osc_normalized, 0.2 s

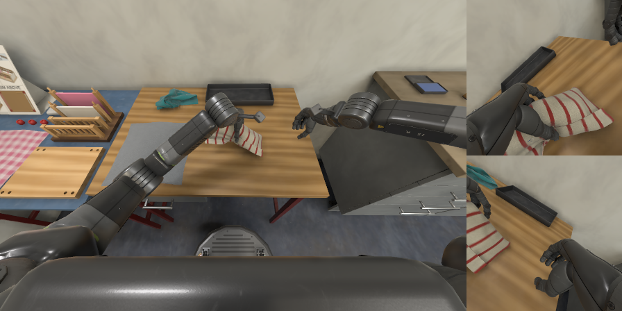R 496 -255 898, -2 21 -98, 100 9 0, 33, tips 15 23 124, 21 71 126, 4 71 126, -13 71 121, -28 72 109. L 515 -23 878, 0 -7 -100, -98 22 -2, 46, tips 16 -5 127, 21 -86 126, 4 -45 125, -12 -63 122, -29 -106 101. Base. Head 0 54. Camera 89 -2 1357, 54 0 -84, 0 -100 0

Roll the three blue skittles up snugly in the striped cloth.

[0.000, 0.000, 0.000, 0.000, 0.000, 0.000, 0.32, 0.000, 0.000, 0.000, 0.000, 0.000, 0.000, 0.000, 0.000, 0.000, 0.000, 0.000, 0.000, 0.000, 0.000, 0.000, 0.002, 0.001, 0.008, -0.065, -0.009, 0.000, 0.13, 0.000, 0.000, 0.000, 0.000, 0.000, 0.000, 0.000, 0.000, 0.000, 0.000, 0.000, 0.000, 0.000, 0.000, 0.000, 0.000, 0.000, 0.000, 0.000, 0.000]
